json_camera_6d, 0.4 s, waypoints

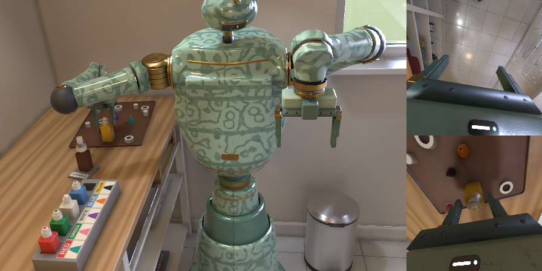R -393 -52 1743, 6 87 48, 99 0 -13, 58. L 233 12 982, 6 87 49, 99 1 -14, 110. Base. Camera 1746, -6 -87 -49
{"right": {"position": [-0.393, -0.052, 1.743], "rotation": [0.113, -0.485, 0.867, 0.992, 0.000, -0.130], "gripper": 0.058}, "left": {"position": [0.233, 0.012, 0.982], "rotation": [0.120, -0.497, 0.859, 0.991, 0.005, -0.136], "gripper": 0.110}, "base": [0.000, 0.000, 0.000]}

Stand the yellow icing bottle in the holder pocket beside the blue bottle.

{"right": {"position": [-0.392, -0.032, 1.754], "rotation": [0.113, -0.487, 0.866, 0.992, 0.001, -0.129], "gripper": 0.058}, "left": {"position": [0.233, 0.012, 0.982], "rotation": [0.120, -0.497, 0.860, 0.991, 0.005, -0.136], "gripper": 0.110}, "base": [0.000, 0.000, 0.001]}
